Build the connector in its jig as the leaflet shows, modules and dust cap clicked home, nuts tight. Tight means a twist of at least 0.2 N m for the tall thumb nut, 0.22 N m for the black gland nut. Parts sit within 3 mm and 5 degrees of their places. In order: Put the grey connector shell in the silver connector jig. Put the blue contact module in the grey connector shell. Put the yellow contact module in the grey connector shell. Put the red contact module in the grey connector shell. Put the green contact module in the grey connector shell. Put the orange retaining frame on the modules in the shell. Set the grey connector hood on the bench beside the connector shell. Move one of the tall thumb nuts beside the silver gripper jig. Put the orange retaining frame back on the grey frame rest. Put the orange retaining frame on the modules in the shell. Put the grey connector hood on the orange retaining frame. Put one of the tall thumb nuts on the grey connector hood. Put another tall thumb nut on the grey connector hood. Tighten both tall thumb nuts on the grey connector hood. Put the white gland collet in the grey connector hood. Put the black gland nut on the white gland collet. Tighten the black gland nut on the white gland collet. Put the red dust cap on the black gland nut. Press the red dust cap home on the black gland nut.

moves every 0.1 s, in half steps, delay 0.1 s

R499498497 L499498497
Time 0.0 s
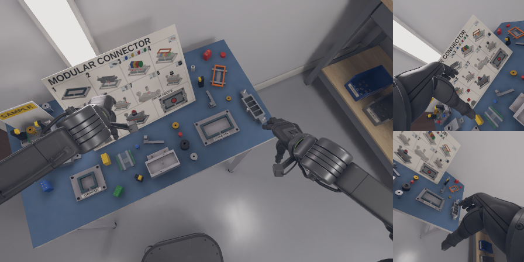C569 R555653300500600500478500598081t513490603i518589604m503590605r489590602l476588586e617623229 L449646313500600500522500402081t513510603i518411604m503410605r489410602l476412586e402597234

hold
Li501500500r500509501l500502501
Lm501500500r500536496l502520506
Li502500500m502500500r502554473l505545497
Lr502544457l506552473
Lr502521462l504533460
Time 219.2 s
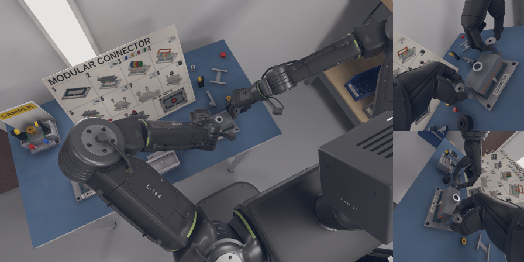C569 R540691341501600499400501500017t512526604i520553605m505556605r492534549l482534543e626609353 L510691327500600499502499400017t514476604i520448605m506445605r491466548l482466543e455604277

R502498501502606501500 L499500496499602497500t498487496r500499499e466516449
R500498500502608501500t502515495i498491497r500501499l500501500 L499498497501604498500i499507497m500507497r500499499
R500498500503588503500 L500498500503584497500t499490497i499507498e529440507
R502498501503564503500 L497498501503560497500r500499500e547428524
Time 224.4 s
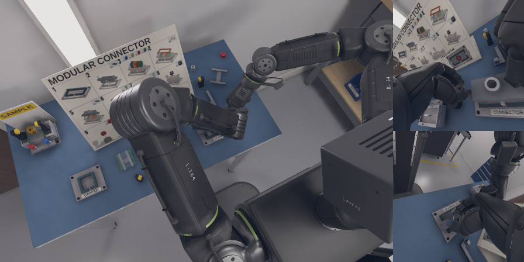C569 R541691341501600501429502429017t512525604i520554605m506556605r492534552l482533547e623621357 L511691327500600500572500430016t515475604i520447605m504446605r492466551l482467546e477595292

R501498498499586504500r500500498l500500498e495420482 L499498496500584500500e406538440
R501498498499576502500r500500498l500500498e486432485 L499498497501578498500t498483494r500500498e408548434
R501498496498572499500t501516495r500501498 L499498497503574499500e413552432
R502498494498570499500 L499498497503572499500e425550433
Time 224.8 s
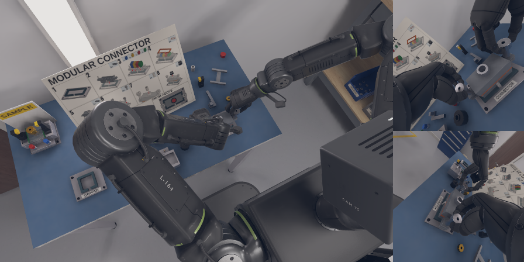C569 R540691341501600500402501478017t514526604i520554605m505555605r492534549l482534544e625609354 L511691327500600499525499403016t515475604i520447605m504446605r492466549l482466544e462600283

R501498496499572502500 L498498499502570501500r500499499l500499499e436546437
R501498498501582503500 L501498498500578500500e445538438
R500498500502602501500e486560517 L499500497498598499500e460522447
R499498502502610501500r499501499l500501499 L501500496499606497500e492480472
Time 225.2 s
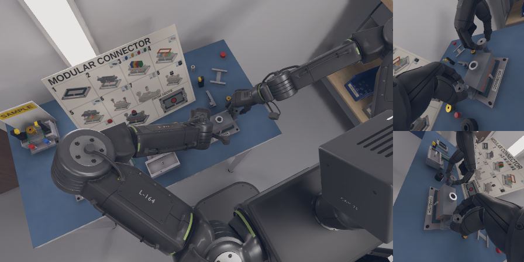C569 R540691341501600499402501520017t513526604i519554605m505556605r492534548l482534543e628614354 L510691327499600499483499402016t514475604i520447605m504446605r492466548l482465543e451607273

R499498502503594503500 L500498500501590496500t497483495m501510496r499499499
R502498501503568503500 L499498502503564497500e547426524
R504498499502550501500 L499496504503546499500e539448523
R503498499500542500500t500515495i499492498m500492497r500501500e456494505 L499498504503538499500
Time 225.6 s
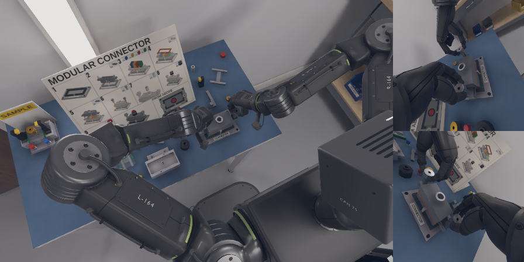C569 R540691341500600500427500568017t514525604i519554605m505555605r491535547l482535543e622621357 L511691326500600499434499425016t512475604i520447605m505445605r491465547l482465543e452601271

R503498499500540500500t499515495e453478503 L501498503503538499500t500485495i499507498m499510496r500499500
R503498499501540498500t499516494i499490497m500491496e449472500 L500498500503538499500t500485495i499506498m499509496e449588475
R503498499499554497500m500490496e422454494 L500498500500554500500t500486496i499505499
R503500499499586497500t500513496i499492498m500491497e371410475 L501500498500584500500t499487496m500508497
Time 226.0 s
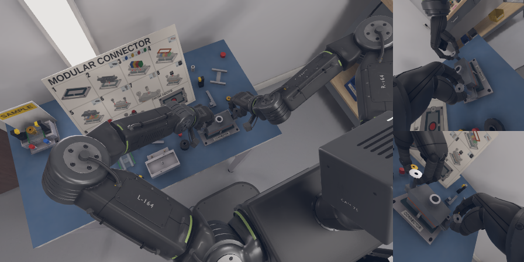C569 R540691341499600500445500584017t513526604i520554605m505556605r491536547l482535543e614619358 L510691327500600500419500441017t513476604i520448605m505445605r491464547l482465543e449606269

R504498499501614498500t500509497i499494498m500492497e336382449 L501498498498612499500t499486495
R504498501503632499500t500511497i499493498e330386428 L501498498499628497500t498486495i498506498
R504498501503618499500t500507498i499496499m500495498e364412426 L503498499499614496500t499492498i499504499m500505498
R504498499503576499500t500501500i499500500m499500500e415444445 L504498499499574496500t500500501i500501500m500501500
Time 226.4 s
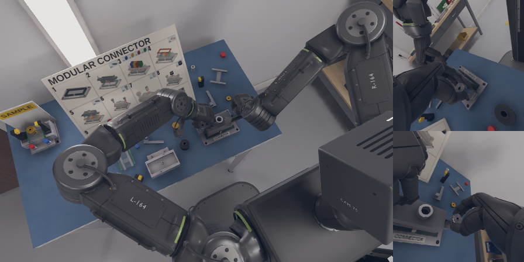C569 R540691341500600499500501600017t513525604i521553605m506556605r491536547l482535543e591603351 L510691327498600500400498494017t514475604i520447605m505445605r491464547l482465543e447622272

R507498498503514499500t500500499i500502500m500501500 L504498499501514498500t500502501i501500500m500500499
R507498498500446500500t500499500i500502500m500502500e514472490 L504498499499448502500t500502500i500499500m500499500
R504498499500398500500i500502500m500503500e558480510 L503498499499400502500t500502500i500498500m500498500
R503498497500372500500t499499500i500503500m500504500e593492526 L503500499499374502500t500502500i500497500m500497500
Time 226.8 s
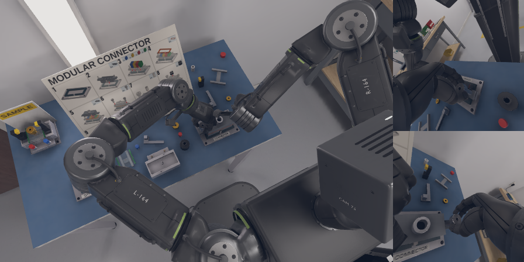C569 R540691341500600500521500598021t513522604i520555605m506557605r491536547l482535543e581595344 L510691327500600500401500513021t514478605i521446605m505444605r491464547l482465543e448625275

R503498497500370500500t499498499i500504500e623522542 L503498499503376499500t499504500i500494500m500495500r500500501l500500501
R503498497499386502500m500501500e632542545 L504496501503392497500i499494499r500500503l500500503e518404485
R505498497499404502500t500498500i500503500r500499502l500499501e628554540 L505496497501412496500i499497500m500498500r500501503l500501503e515436492
R503500497501414503500r500498503l500499503e618558530 L506496494499422496500r500502506l501502504e492504485
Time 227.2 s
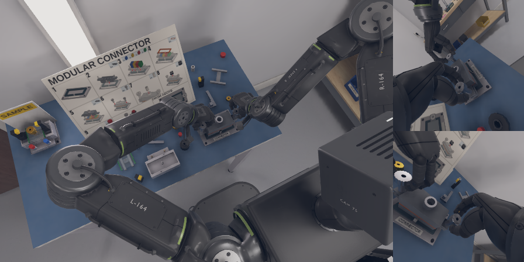C569 R540691341501600499452501588027t513520604i520559605m505560605r491536547l482535543e598596350 L510692327498600500416498446029t514481605i521440605m505439606r491464548l482465544e447611268

R501498498501404503500t500499501r500498505l500498506e622560519 L504498493501410498500l500501503e475562481
R499498497499386502500m500501500r500500504e617554509 L501498498502390501500e477584494
R500498500499392502500r500500502l500500502e589534499 L498494506506392500500r500500502l500500501
R501496503501412504500r500500502l501500501e550510495 L500492506506412500500l500500501
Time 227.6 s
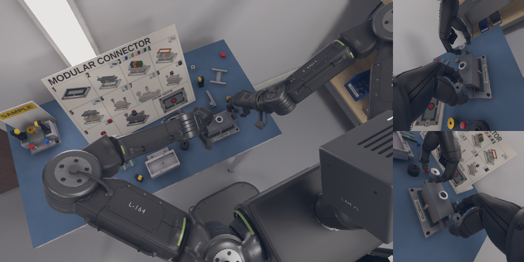C569 R540692341502600499413502550029t512518604i520561605m505560605r491534552l482533548e618605354 L510692326499600497453497412031t513482605i520439606m505439605r492466554l482466548e445616266

R502496501500434506500l501500501e515488492 L501494504504434499500
R499496497501444504500r500500502e485464489 L500498500502446501500
R499498497499448502500r500500502l500500501e459444484 L501500498502450501500l501500501e521502538
R499498502502450501500l500500501e458452486 L501500498502452501500e526492542
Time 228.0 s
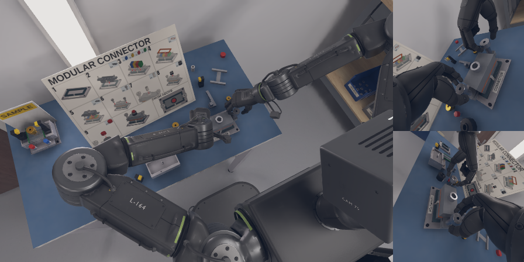C569 R541692341501600499400501506030t512518605i520561605m505561605r492534554l482533549e623604353 L510691327500600500497500400031t513482605i520439606m505439605r492466555l481466549e446622270

R497496503501454503500e487494500 L501498498500454500500e530482543
R497498501501456503500 L501498498500456500500l500501500e531476542
R499498496499456502500 L503500499499456502500e534472545
R503498497499456502500e548598522 L503500499499458502500e538468544
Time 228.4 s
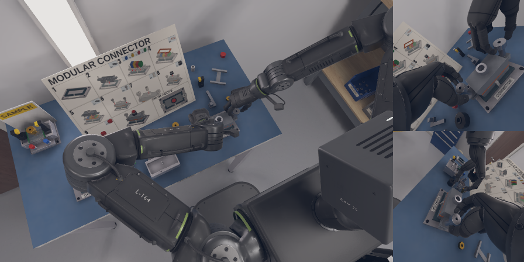C569 R540691341501600501402501478030t512518605i520561605m505561605r492534555l482533550e620601352 L510691327501600500525500403031t513482605i520439606m505439605r492466555l482467550e450620277

R503498497499456502500 L503500499499458502500e542468545
R503500499500452500500 L501498498500454500500e552458546
R501500498500426500500 L501498498500428500500e589422563
R501500498500396500500t500503500i500498500m500498500 L499498497500398500500t499496500i500504500m500503500e628404573
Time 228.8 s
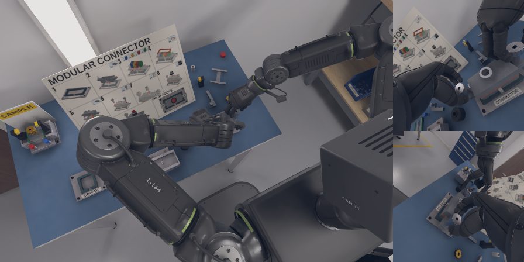C569 R540691341500600500412500453030t512518605i520561605m505561605r492534555l482533550e626615355 L511691327500600500549500413031t513482605i520439606m505439605r492466555l482467550e457614285

R501498496497372501500t500505500i500496500m500496500 L498498499499376502500t499494500i500506500m500505500e643408570
R501498496497370501500t500505500i500496500 L500496500499374502500t500494500i500506500m500505500e632428554
R497498495497406501500t500505500i499496500m500496500 L501496498499408502500t500495500i500505500m500505500
Rt500501500m500501500 Lt501495498i500503499m500502499
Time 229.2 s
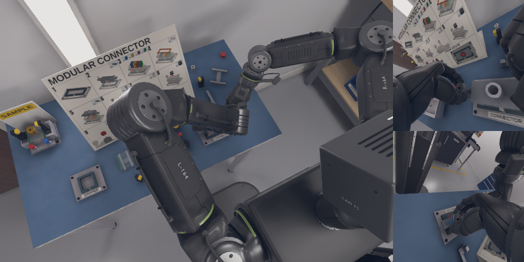C569 R541692341500600500459500409023t512522605i520557605m505559605r492534555l482533550e617625358 L510692327501600500591499459022t512478605i520444606m505443605r492466555l482467550e478600296

R497498497t501505499m500498500 Lt501488496i499505498m500505497r500500498l501499498
Rt501512496i499496498m500496498r500500497l500500498 Lt502482494i499508497m500508496
Rt500510497i500497499l501500498 Lr500500497
Rt500508498m500497499 Lt501482494i499508498m499509497l500500498
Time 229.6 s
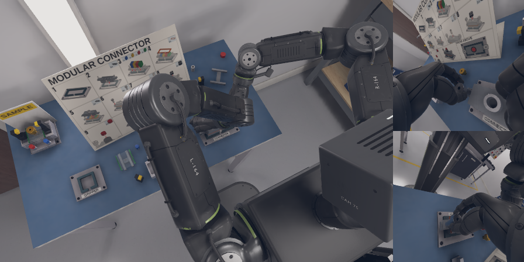C569 R541691341500600499479499402019t513524604i519555605m505557605r492534555l482533550e612626359 L510691327500600500598500479018t513475604i520446605m505444605r492466554l482467548e483598298

R499498496502524501500t500510497i500496499m500496499r500500498l501501498 L499496497500524500500i498509498r500500498e509478492
R499498496503568499500r500500498 L499496497500566500500m499510497r500500498l500500498
R501498496502606501500t500512497i499494499m499494499r500500498l500500498 L499498496500604500500i498508497m500509497r500500498l500500498
R501498496500628500500m499494498r500500498l500500498e581464482 L499498496500626500500e419500451
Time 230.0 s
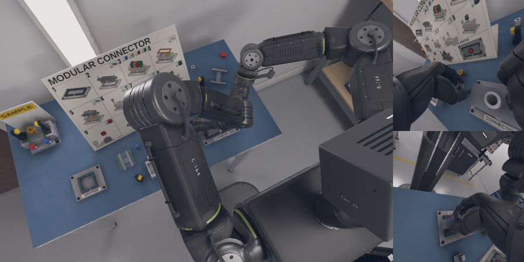C569 R541692341500600500466500406018t513525604i520555605m506557605r492534552l483533547e615625358 L510691328500600500594500466017t513475604i520447605m505445605r492466551l482467546e484596297

R499498497499626502500t502514496m499492498r500500498 L499498496500624500500r500500498l500499498
R497498497499608502500t503515495i499493498m500491497r500500498l500500498 L499498496502606501500e401524442
R499498497499590502500t503517494i499492497m500490496r500501498l500501498 L499498496502588501500e403536441
R501498498499578502500m500491497e487424483 L499498497501578498500t500482494r500499498l500499499e403548437
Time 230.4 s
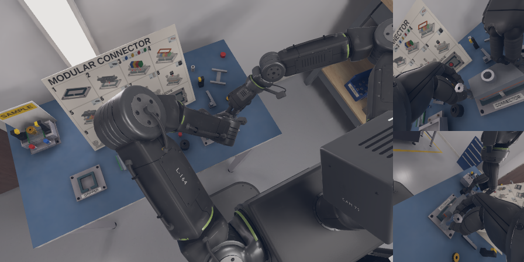C569 R541692341501600501413502451017t513526604i520554605m505556605r492534549l482533545e626617355 L511691327500600499551500414017t514475604i520446605m505445605r492466549l482466544e471596289

R501498496497574501500t501517494 L499498497501574498500e410552435
R502498494497572501500r500501499l500501499 L499498497503572499500e421550434
R501498496499572502500 L499498497502572501500e433546436
R501498498501574503500 L498498499502572501500e441542436
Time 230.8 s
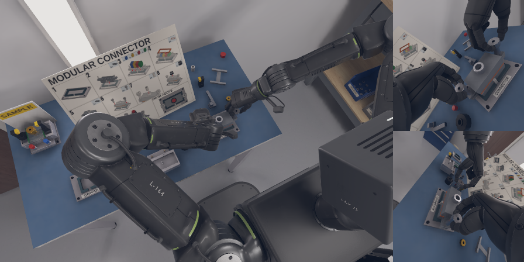C569 R541692341501600500400501494017t513526604i520554605m505557605r492535548l482535543e626608353 L510691327500600499509499400017t514475604i520446605m505445605r492465547l482465543e456603279

R500498500502592501500e496558513 L499498497500590500500t499482494r500499499e454532441
R499498502502610501500 L499500497498608499500e481496462
R499496502501602503500 L500498500501598498500
R499496502501578503500 L499496502504574495500
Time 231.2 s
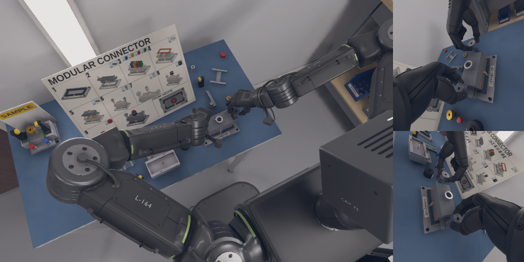C569 R541692341501600499410502543017t513527604i520555605m505557605r492536547l482535543e627618356 L510692326498600498459498409017t513474604i520446605m505444605r492464547l482465543e449608270

R502498501501556503500 L499496502503552497500e543434523
R502498501502544501500t501514495i498493498m499492496e458502507 L501496504503540499500e517476512
R503498499500540500500t501510497i499494499m500493498e454488504 L501498503502536501500
R501498498501538498500t501512496i499493498m500492497e451478503 L502498501502538501500
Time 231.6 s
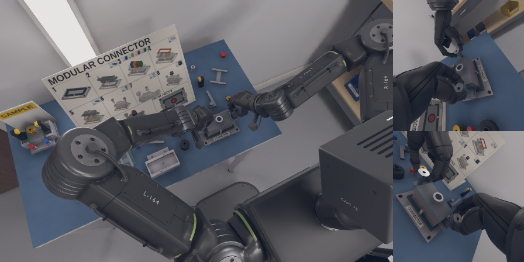C569 R540691341499600500434500575017t514526604i520555605m505557605r492536547l482535543e619622358 L510691327500600499428500431017t513474604i520446605m505444605r492464547l482465543e454599271

R503498497501540498500t501515495i499491497m500490496e446472499 L503498499500540500500t498483494m500509496e447598474
R501500496499564497500t500510497i498493498m499492497e404436490 L502500501500564500500
R503500499498598499500e352394462 L500500500500596500500
R504498499501624498500t501511496e330378440 L501498498499622497500
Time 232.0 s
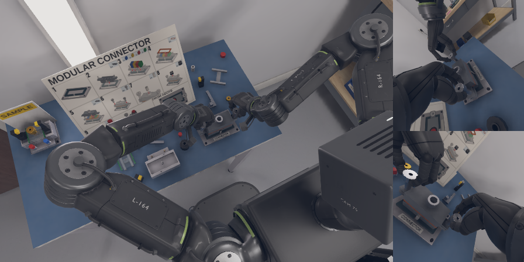C569 R540692341500600499456501590017t514527604i520555605m506557605r492536547l482535543e609617358 L510691327499600500413499451017t513475604i519447605m505445605r492464547l482465543e447612269

R504498501503632497500t501510497e338394424 L501496498499630496500t498484495i499506499m500507498
R504496501503602497500t500505499i500497499m500497499e383426432 L502496501499600496500t499494498i500503499m500503499
R504496499503554499500t499500500i500501500m500501500e435454454 L504498501501554498500t501501500i500501500m500501500
R506498500502486501500t499500500i500502500m500502500 L506498500500486500500t501502500i500500499m500500499
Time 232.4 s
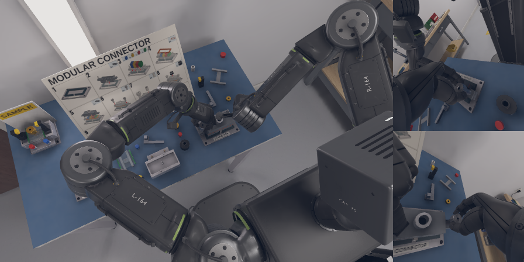C569 R540692341500600499524501597018t514525604i519555605m505556605r492536547l482535543e583599347 L510691327500600500401500516017t512475604i520446605m506444605r492464547l482465543e448625276

R506498500500424500500t500499499i500503500m500503500e532474498 L504498499499426502500t500502500i499499499m500499499
R504498499500384500500t499499499i500503500m500503500 L503498499499386502500t499502500i499498500m500498500
R503498497500366500500t498499499i500503500m500504500e607502533 L503500499502372501500t499504500i500496500m500496500e485426449
R504498495500376500500i500501500m500501500e628530546 L503498499503382499500t500503500i500496500m500496500
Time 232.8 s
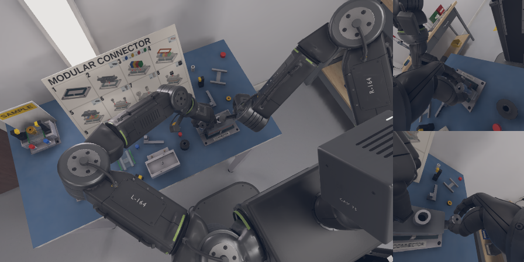C569 R540691341500600500498500600024t515522604i520558605m505559605r492536547l482535543e585593345 L510692327499600500401499490022t513478604i520444605m506443605r492464547l482465543e446623271

R505500497499396502500e631550545 L504496499501402496500t500502500m500498500e523402495
R504500499499412502500t500497500i500501500r500500501l500499503e623556536 L506496496501420496500t500501500i500499500r500500501l500501502e511452493
R503498499499416502500t500497501r500498505e618556526 L506498494499422497500t500501500r500501503e485524482
R501498498499400502500l500498505e622558514 L502498494500404500500i500499500r500502506l501502505
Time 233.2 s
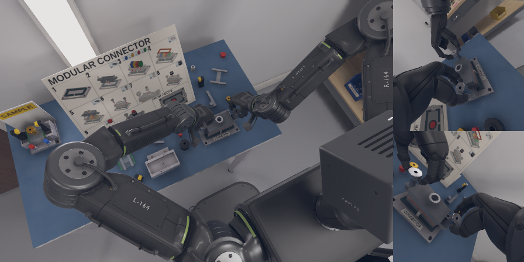C569 R541692341501600499438501578026t513521604i520559605m505560605r492536547l482535543e605599352 L510692327499600500425499434029t513481604i520440605m506440605r492464547l482465543e448608268

R499498497501388503500m500501501r500499503l500500503e606546505 L499496502503388499500l500500503
R501498498501398504500r500500502l500500502e577526498 L498494506506398500500l500500503
R502496501500420506500r500500502l500500501e538504493 L500494506506420500500r500500503l500500501
R502496501501436504500t499499500l500500501e509482492 L501496503504438499500r500500502l500500501
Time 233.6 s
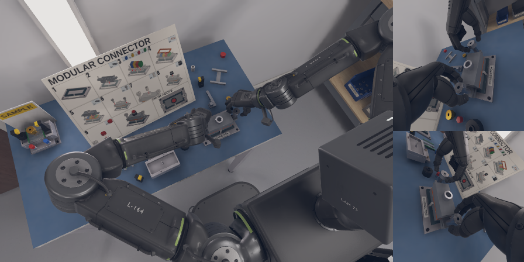C569 R540692341502600500405502531029t513519605i520560605m505561605r492534552l481534548e622606354 L510692327500600498473498404030t513482604i520440605m506439605r492466553l482466547e445619267

R498496499499444504500r500500503l501499502 L501498498502446501500r500500502l501501502
R499498497499446502500e457442484 L501500498502450501500e521502538
R499498502501452503500 L499500497500452500500l500500501e528488543
R497498503501456503500e504518506 L501500498500456500500l500500501e530480543
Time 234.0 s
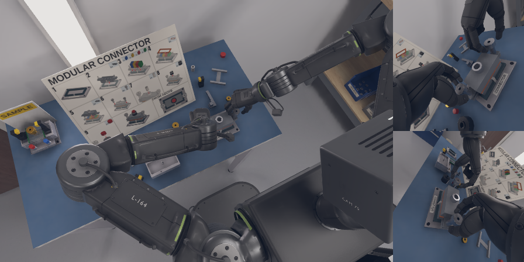C569 R541692341501600499400501495030t512518605i520560605m505561606r492534555l482533549e620600352 L510691327500600500507500400030t513482604i520439605m506440605r492466555l482467549e447623273

R497498501501458503500 L503498499499458502500e534474545
R501498496500456500500e549596524 L503498499499458502500e538472546
R504498495500456500500 L503498499499458502500e540468545
R503498497500456500500e530586516 L501498498500458500500e543468541
